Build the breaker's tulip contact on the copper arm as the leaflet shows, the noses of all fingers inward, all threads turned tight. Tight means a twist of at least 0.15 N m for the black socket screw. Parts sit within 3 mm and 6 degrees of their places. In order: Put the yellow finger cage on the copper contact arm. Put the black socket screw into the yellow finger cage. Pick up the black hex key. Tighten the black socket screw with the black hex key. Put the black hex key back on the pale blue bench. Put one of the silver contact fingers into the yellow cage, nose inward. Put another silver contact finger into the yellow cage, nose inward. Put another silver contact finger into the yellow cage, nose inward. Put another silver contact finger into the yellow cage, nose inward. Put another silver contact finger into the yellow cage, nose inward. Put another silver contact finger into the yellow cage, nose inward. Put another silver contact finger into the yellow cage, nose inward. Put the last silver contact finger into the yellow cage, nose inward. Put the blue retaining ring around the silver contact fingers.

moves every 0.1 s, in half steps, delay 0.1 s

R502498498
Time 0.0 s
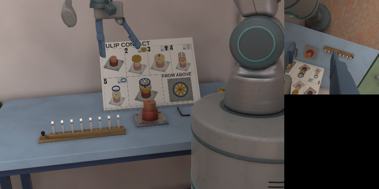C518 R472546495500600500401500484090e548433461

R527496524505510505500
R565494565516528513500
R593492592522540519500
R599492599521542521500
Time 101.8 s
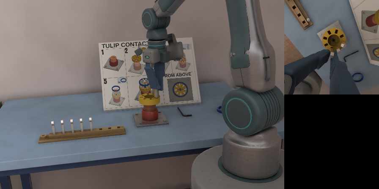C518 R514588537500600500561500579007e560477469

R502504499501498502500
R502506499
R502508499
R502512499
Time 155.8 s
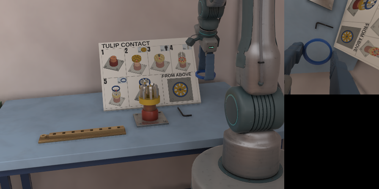C518 R557578563496595532487468594076e572475458

R391488477500474502500
R392492476498474502500
R393496475496476499500
R393498474490476498500
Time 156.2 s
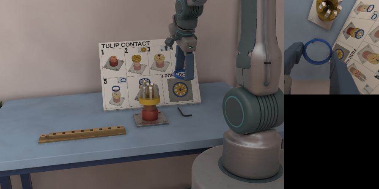C518 R533576559490594532469467589076e570475457

R393502475486474496500
R394504476485474495500
R400506475487476495500
R430512481490482498500
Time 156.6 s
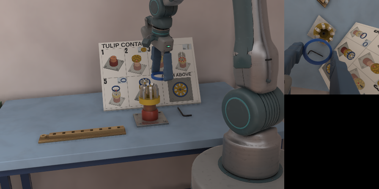C518 R510576553489597522452476584076e564476465

R461518489494490499500
R487520495
R498520499499498502500
R503512499
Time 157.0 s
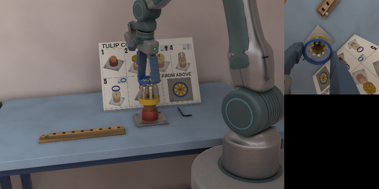C518 R499580551490598516445481581076e558477470

R503502499
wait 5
R504496498
hold
hold
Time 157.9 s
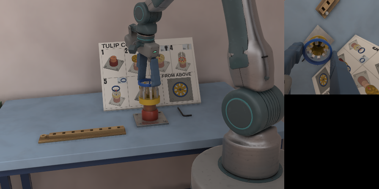C518 R500582551489598516444480581076e558477471

R503498499
R503498499498500499500
hold
hold
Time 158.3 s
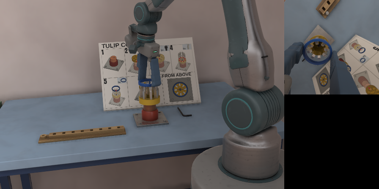C518 R500582551489598515444481581076e558478471

hold
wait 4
R503496495
hold
R503498495
